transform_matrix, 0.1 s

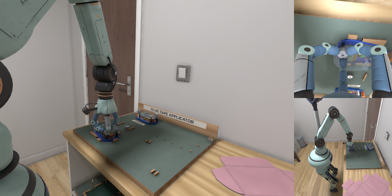R 352 119 58, 0 -1 -100, 43 90 -1, 16, tips 0 -16 132, 13 7 132, -14 9 132. Base. Camera 15 -418 357, 72 66 -23, 68 -73 4
matrix: -0.902 0.433 -0.004 0.352 0.433 0.902 -0.008 0.119 0.000 -0.009 -1.000 0.058; gripper: 0.016; thumb: 0.000 -0.016 0.132; index: 0.013 0.007 0.132; middle: -0.014 0.009 0.132
base: 0.000 0.000 0.000

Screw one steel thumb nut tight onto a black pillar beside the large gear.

matrix: -0.614 0.789 -0.007 0.352 0.789 0.614 -0.006 0.118 0.000 -0.009 -1.000 0.058; gripper: 0.001; thumb: 0.000 -0.012 0.130; index: 0.007 0.005 0.128; middle: -0.008 0.004 0.129
